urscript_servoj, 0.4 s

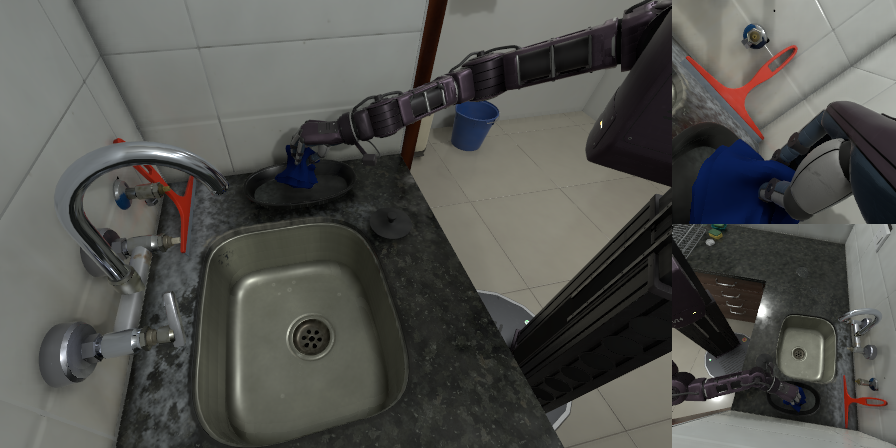R joints 61 -1 -80 69 2 -42 54, 611 194 941, 51 15 -85, 66 57 49, 8, tips 14 23 104, 19 43 106, 3 45 108, -10 44 101, -24 40 92. Torso joints 701. Camera 224 648 1395, 36 -56 -75, -84 -54 0
servoj([1.0730, -0.0122, -1.4043, 1.2084, 0.0379, -0.7389, 0.9466])
rq_move(229)
set_thumb([0.014, 0.023, 0.104])
set_index([0.019, 0.043, 0.106])
set_middle([0.003, 0.045, 0.108])
set_ring([-0.010, 0.044, 0.101])
set_little([-0.024, 0.040, 0.092])
set_torso([0.701])

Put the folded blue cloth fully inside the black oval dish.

servoj([1.0707, -0.0131, -1.4030, 1.2122, 0.0317, -0.7430, 0.9495])
rq_move(254)
set_thumb([0.019, 0.066, 0.080])
set_index([0.014, 0.016, 0.090])
set_middle([0.004, 0.028, 0.098])
set_ring([-0.010, 0.040, 0.100])
set_little([-0.023, 0.040, 0.092])
